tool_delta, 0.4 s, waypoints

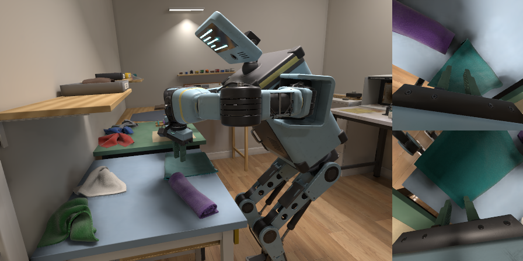R -112 317 1044, 3 99 -16, -32 -14 -94, 30. L -80 317 829, -3 99 14, -65 -13 75, 29. Base. Camera 1162, -1 25 97, 100 5 0

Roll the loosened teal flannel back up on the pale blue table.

R457510525500500445500 L547510526500500555500 B500500500
